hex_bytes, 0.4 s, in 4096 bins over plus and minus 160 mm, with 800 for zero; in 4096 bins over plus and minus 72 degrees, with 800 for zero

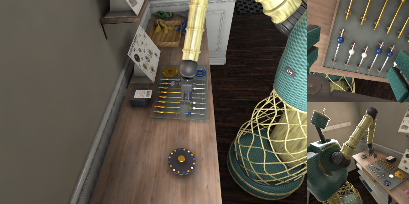R 80 797 763, -7 98 16, 11 -16 98, 112. Camera 966, -9 73 67, 99 13 0

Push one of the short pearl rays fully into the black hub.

5CB83EB5288E7B383C002
